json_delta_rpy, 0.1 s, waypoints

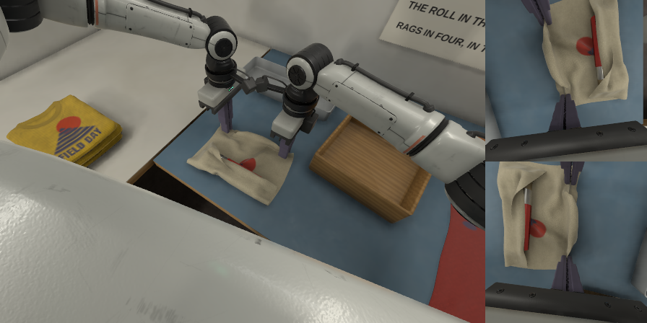R 487 45 21, 0 0 -100, 98 -21 0, 2. L 510 228 21, 0 0 -100, -98 22 0, 2. Base. Head 22 58. Camera 134 26 509, 49 20 -85, 37 -93 0

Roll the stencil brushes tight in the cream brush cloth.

{"right": {"position": {"x": -1.0, "y": -0.1, "z": 9.3}, "rotation": {"roll": 0.3, "pitch": 0.1, "yaw": 0.0}}, "left": {"position": {"x": 7.1, "y": -1.9, "z": 9.0}, "rotation": {"roll": 0.1, "pitch": 0.1, "yaw": 0.0}, "grip": 0.03}, "head": {"pan": 0.4, "tilt": -0.1}}
